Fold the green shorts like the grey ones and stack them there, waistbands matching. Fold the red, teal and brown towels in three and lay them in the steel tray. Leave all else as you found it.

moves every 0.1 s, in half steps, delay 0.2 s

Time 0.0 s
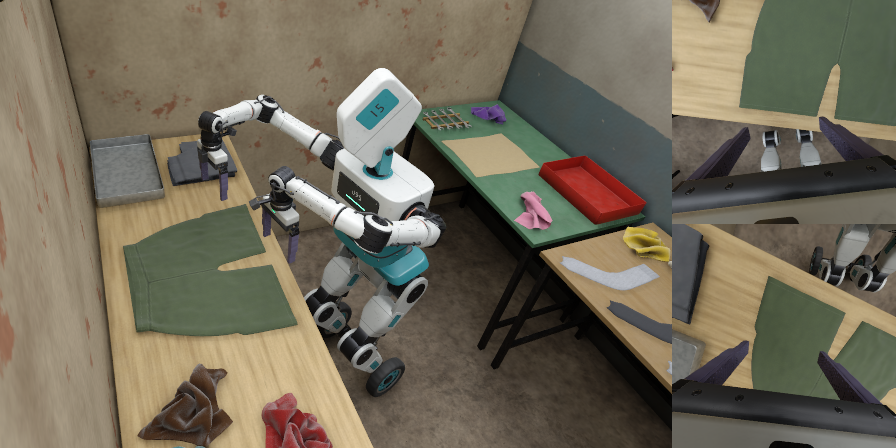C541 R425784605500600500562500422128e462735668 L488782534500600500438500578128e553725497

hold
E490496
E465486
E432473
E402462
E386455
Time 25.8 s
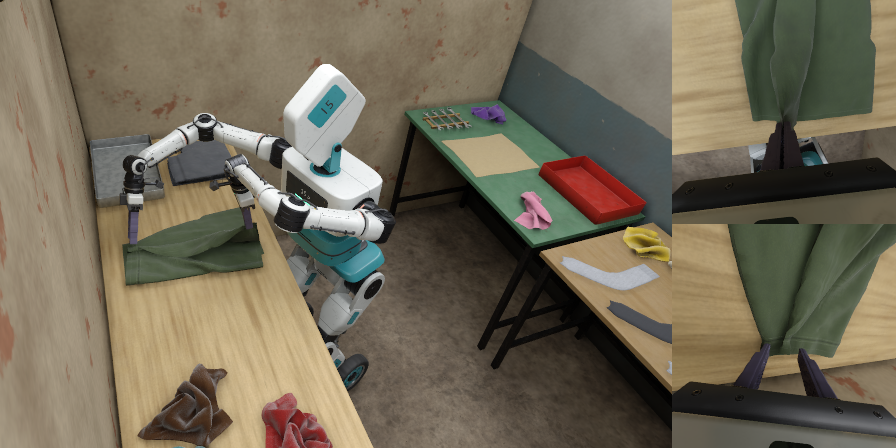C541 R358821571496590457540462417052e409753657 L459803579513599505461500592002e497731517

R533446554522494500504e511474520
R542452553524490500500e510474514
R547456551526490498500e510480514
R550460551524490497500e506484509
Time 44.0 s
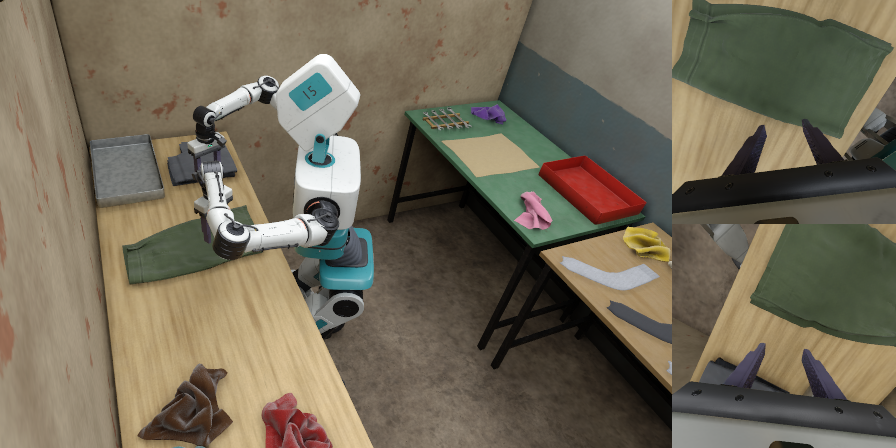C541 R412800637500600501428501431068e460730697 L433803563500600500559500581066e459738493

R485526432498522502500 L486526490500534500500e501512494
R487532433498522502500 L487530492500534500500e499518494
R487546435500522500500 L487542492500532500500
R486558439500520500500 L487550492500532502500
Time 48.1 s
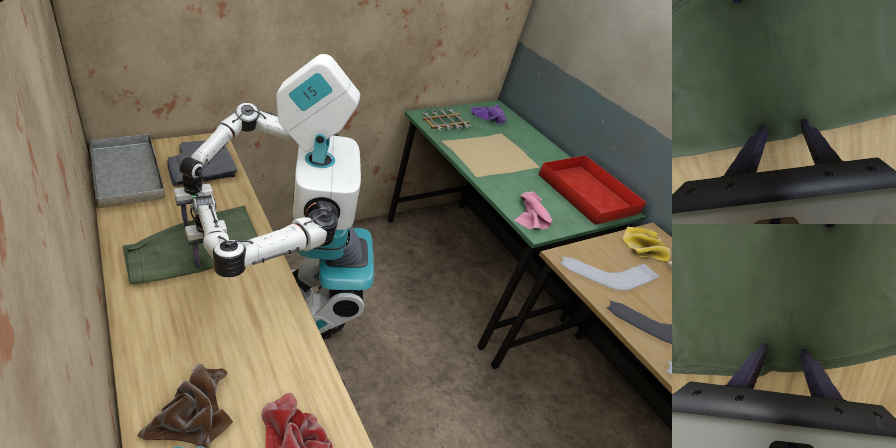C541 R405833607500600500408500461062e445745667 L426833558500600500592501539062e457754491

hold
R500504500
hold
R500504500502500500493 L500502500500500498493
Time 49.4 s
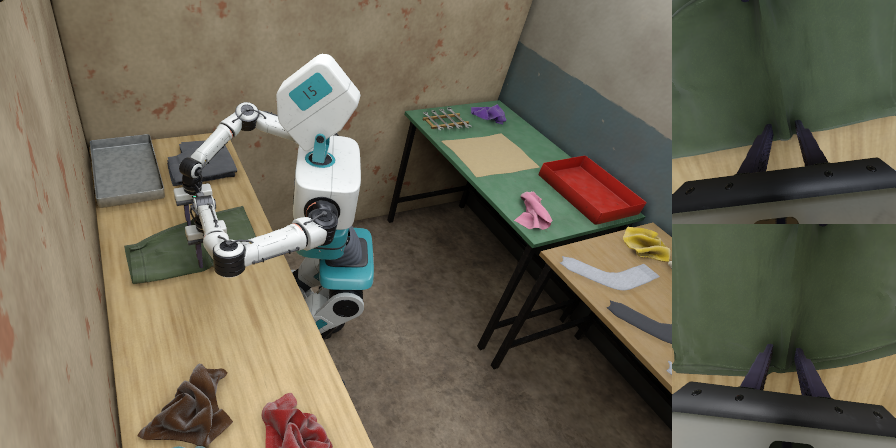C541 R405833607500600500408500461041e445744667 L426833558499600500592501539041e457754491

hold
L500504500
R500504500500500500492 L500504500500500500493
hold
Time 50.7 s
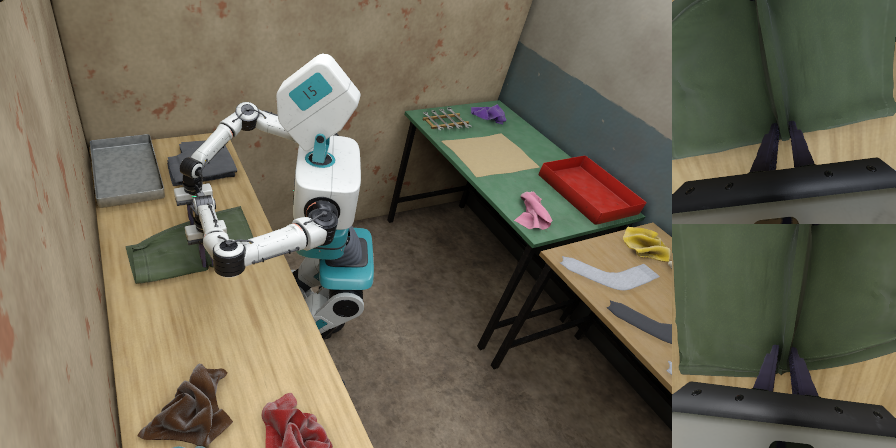C541 R405832607500600500408500461014e445744667 L426833558500600500592500539014e457754491

hold
R500506500500500500493 L500504500500500498493
R500506500500500500493 L500504500500500498493
R500506502 L500504498500500500494
L502504498500500500494
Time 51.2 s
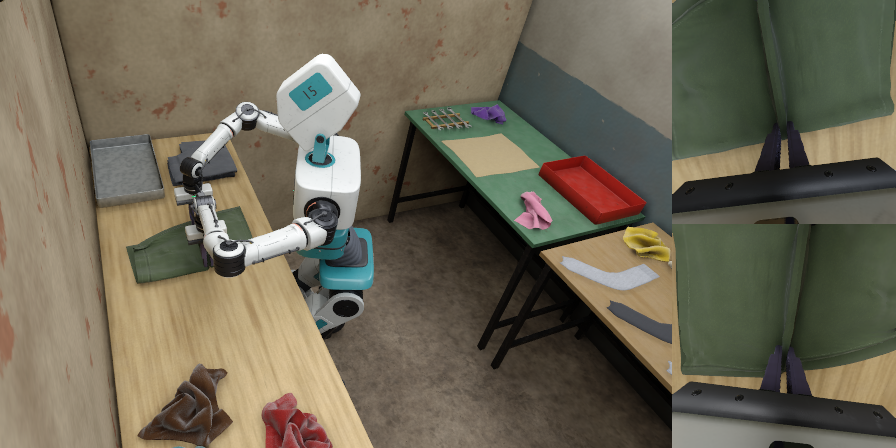C541 R405832607499600500408499461009e445744667 L426833558500600500592501539011e457754491

L502504500500500498495
hold
hold
L500504498500500500500
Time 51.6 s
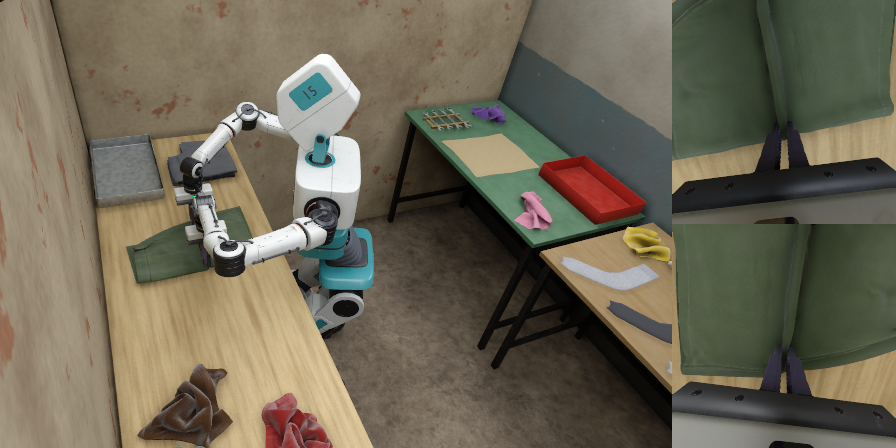C541 R405832607499600499408499461009e445744667 L426833558500600500592500539011e457754491

hold
hold
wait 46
R500500502 L500498500
R500492502 L500490500
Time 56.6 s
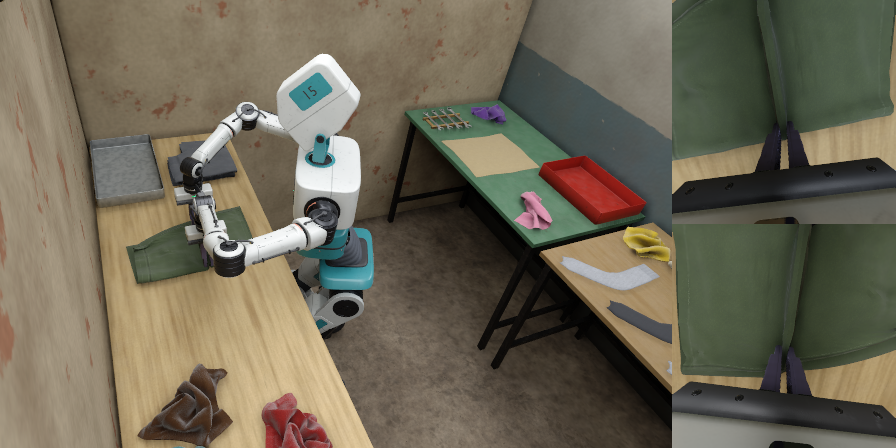C541 R405832607499600499408499461009e445744667 L426833558500600500592500539011e457754491

R500480502 L502478500
R500468502 L502468500
R500460500 L502460500
R500454500 L500454498
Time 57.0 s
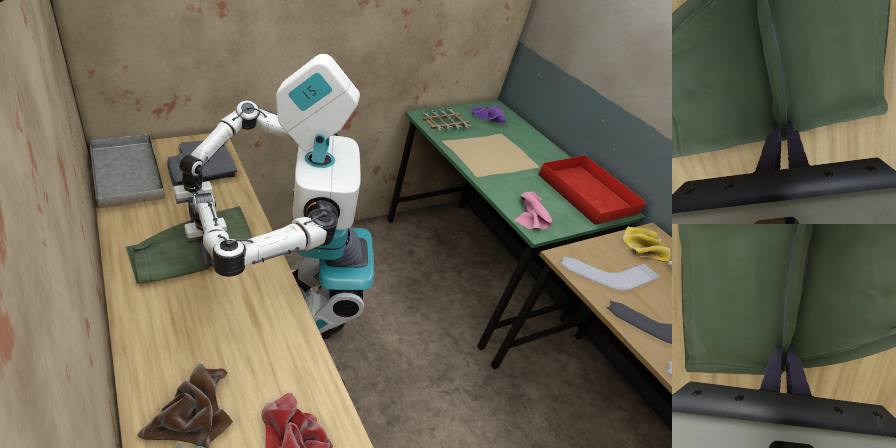C541 R405829607500600500408499461009e446743668 L426829558500600500592500539010e457753491

R500448502 L502448498
R500444502 L502446500
R500444502 L502444500
R500444502 L502444500e505468503
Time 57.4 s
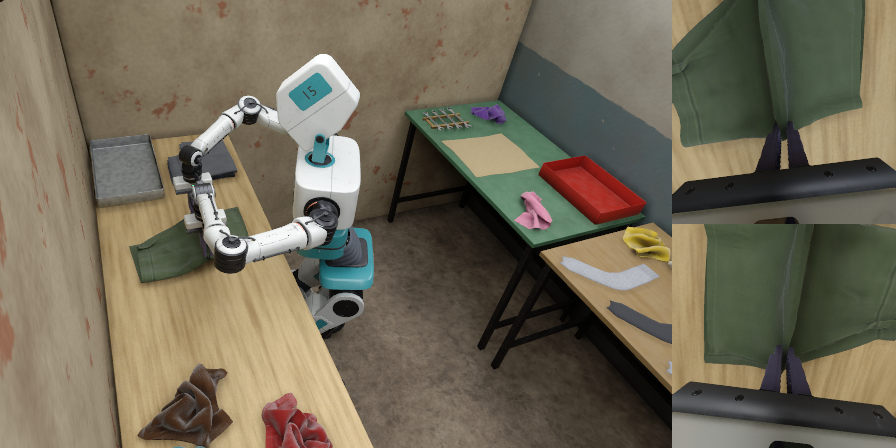C541 R406819607500600500408499461009e447738669 L426818558500600500592500539010e458749490

R500444502 L502446500
R500444502 L502444500
R502446502 L504444499
R506444501 L506446499
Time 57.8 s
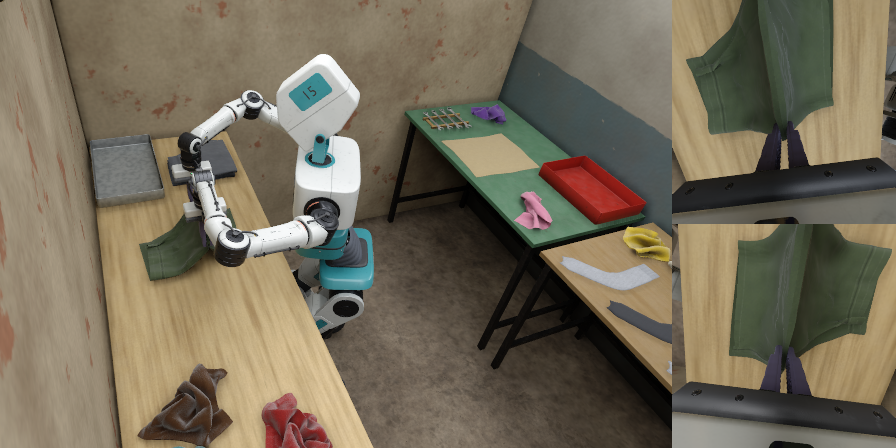C541 R406806607500600499408499461009e449733669 L427806558500600500592500539010e459743491

R508446501500500502500e514468502 L508446499498500502500
R510446500499500504500 L512446498497500505500
R514446502499500506500 L516446499497500505500
R516446501499500506500 L516448499497500507500
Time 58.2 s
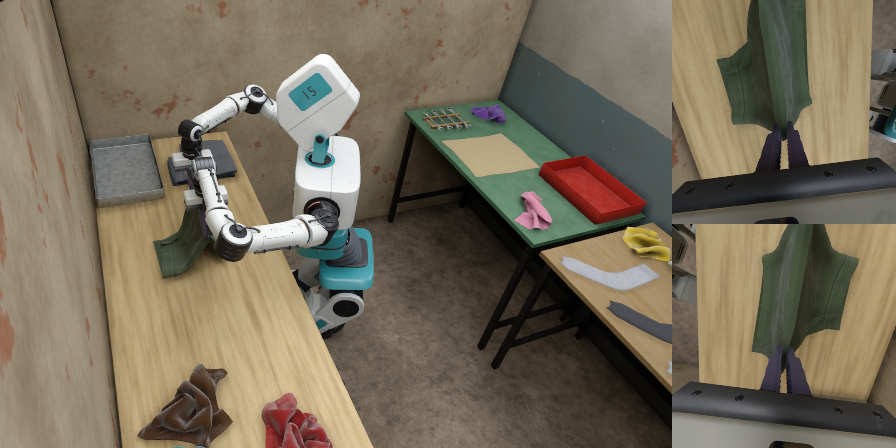C541 R407794607498600499408498461009e451727669 L428794558498600499592502539010e460738491

R518450501497500507500 L518448499497500507500e512468502
R518450501497500507500 L520448499497500507500e514466502
R520448501497500507500 L522450500497500507500
R520450501497500509500 L522450500495500507500
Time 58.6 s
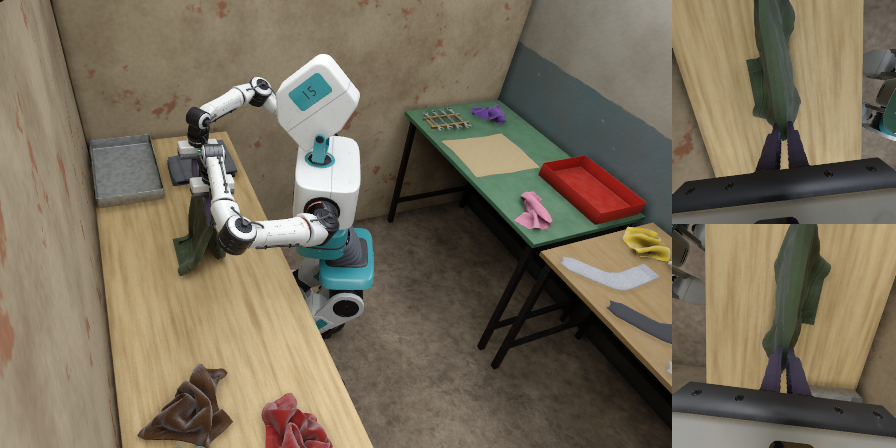C541 R411782607493600497408493461009e455721672 L432782558493600498592507539010e463731491

R522450500497500509500 L522450498495500507500
R525450502497500509500 L522450500495500509500e521462505
R524450500495500509500 L524450500495500509500e531450503
R524450500495500509500 L524450500495500509500e535448504
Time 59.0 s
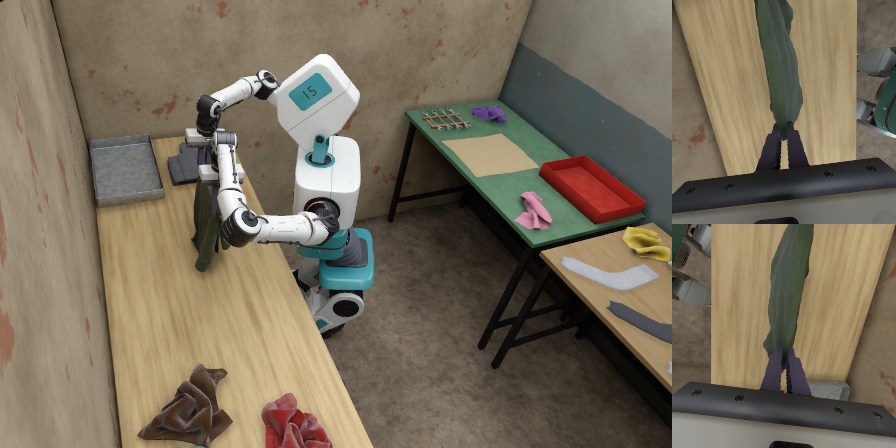C541 R416771607487599495409486461009e459715676 L437771558487599495591514539010e465725492

R522454500497500509500 L524454498497500509500e535454504
R520458501497500509500 L522458498497500507500e529466503
R518462501497502507500 L518462499497500507500e519474507
R516468501497502505500 L516468499497500505500e521474507
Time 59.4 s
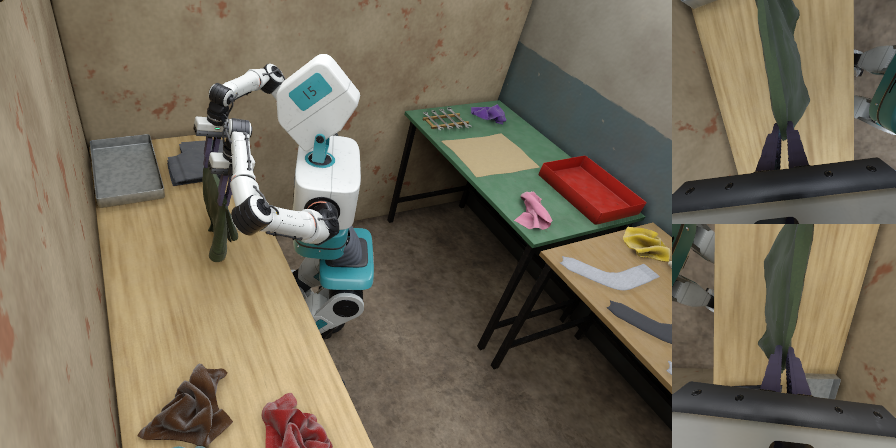C541 R421761607480598492410479461009e464710679 L442761558480598492590521538010e473715493

R510476500499500504500 L512478500497500505500e523476504
R508486501 L508484499e519482503
R504492499500500502500 L504492499
hold
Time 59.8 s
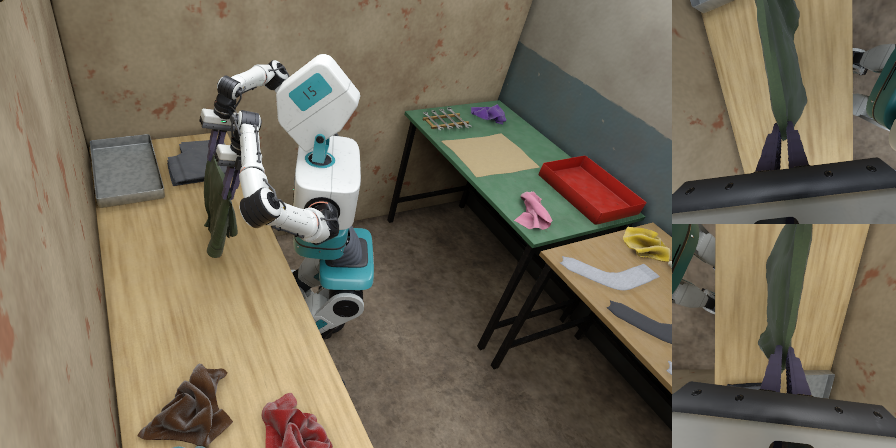C541 R424754607477597490411475462009e468707681 L445755558476597490589526538010e478709494

hold
hold
hold
hold
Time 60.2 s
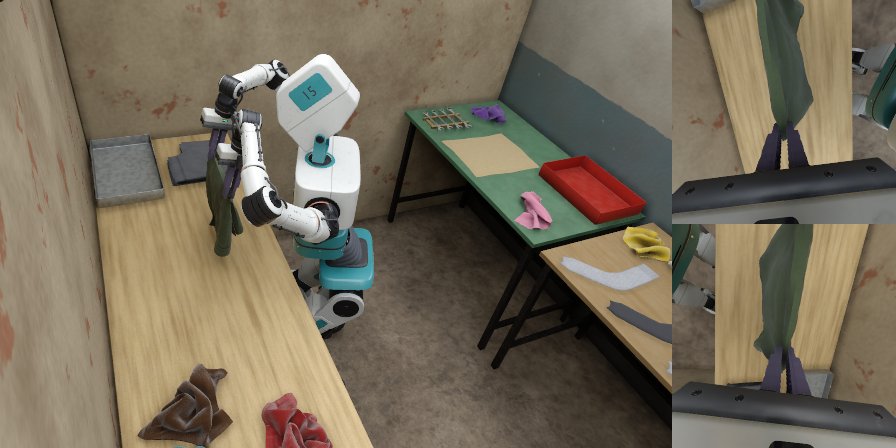C541 R424754607476597490411474462009e469707681 L445754558476597490589526538010e479708495

hold
hold
hold
hold
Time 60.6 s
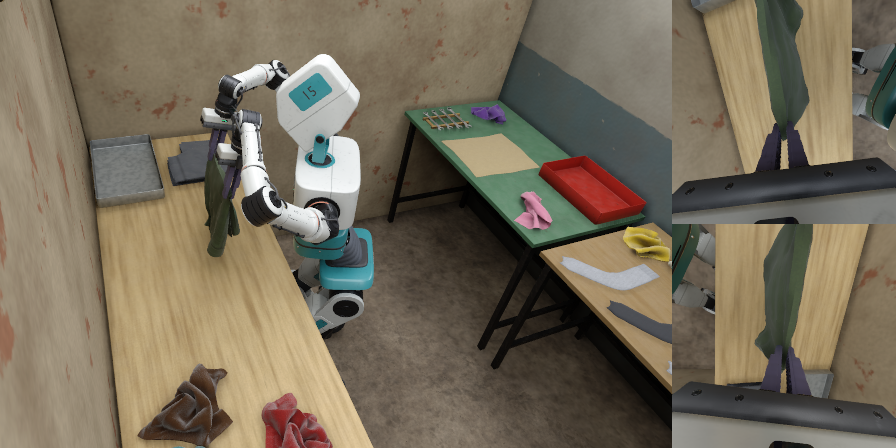C541 R424754607476597490411474462009e468707681 L445754558476597490589526538010e479708495

hold
hold
hold
hold
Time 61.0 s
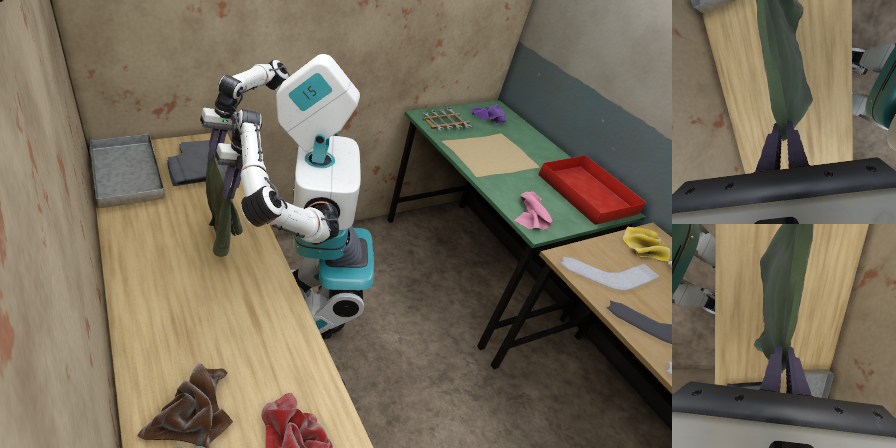C541 R424754607476597490411474462009e468707681 L445754558476597490589526538010e479708495

hold
hold
hold
hold
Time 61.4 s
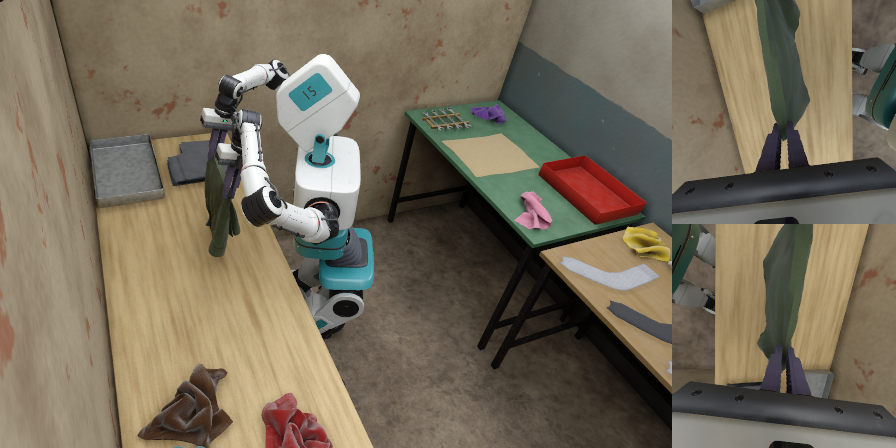C541 R424754607476597490411474462009e468707681 L445754558476597490589526538010e479708495

hold
hold
hold
hold
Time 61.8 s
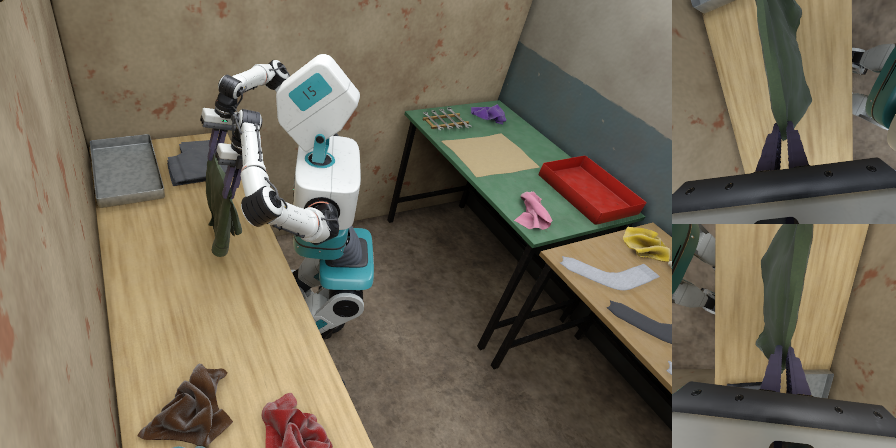C541 R424754607476597490411474462009e468707681 L445754558476597490589526538010e479708495

hold
hold
hold
hold
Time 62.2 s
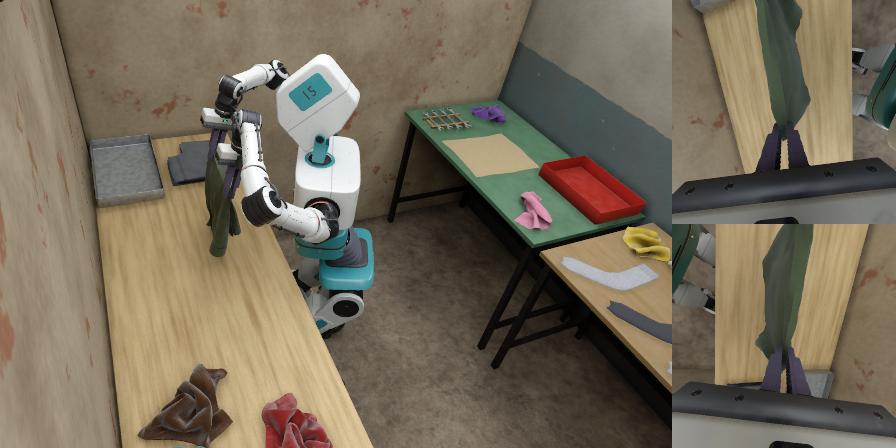C541 R424754607476597490411474462009e468707681 L445754558476597490589526538010e479708495

hold
hold
hold
hold
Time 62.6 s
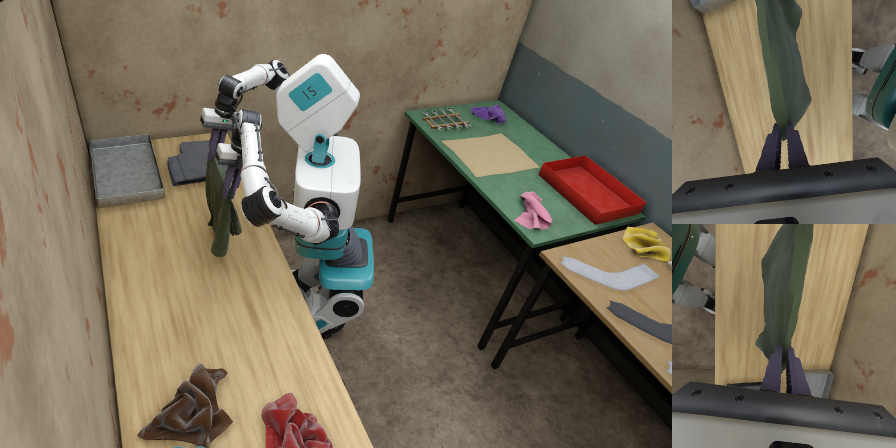C541 R424754607476597490411474462009e468707681 L445754558476597490589526538010e479708495

hold
hold
hold
hold
hold
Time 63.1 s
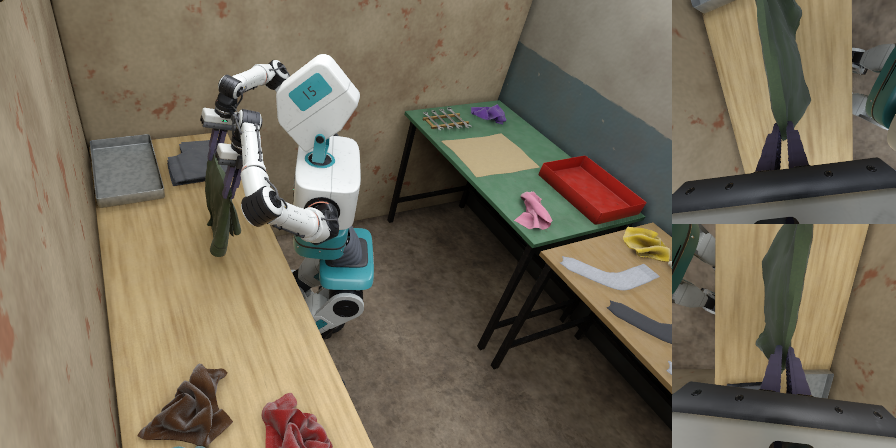C541 R424754607476597490411474462009e468707681 L445754558476597490589526538010e479708495

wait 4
B498500500
B489500500
B474500500
B459500500
